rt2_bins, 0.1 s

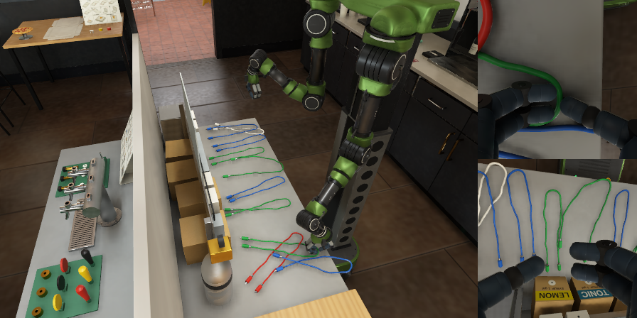R 309 -417 351, 0 18 -98, -19 97 18, 23, tips 0 -21 129, 12 20 130, -12 20 131. L 247 372 0, 0 0 -100, -97 22 0, 4, tips 0 11 129, 12 -9 131, -12 -10 131. Base. Camera 761 1021 1229, -18 -73 -66, -97 26 -2

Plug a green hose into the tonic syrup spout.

0 128 128 128 128 128 128 208 128 128 128 128 128 128 128 128 128 128 128 128 128 128 128 255 128 130 128 128 129 128 128 129 128 128 128 128
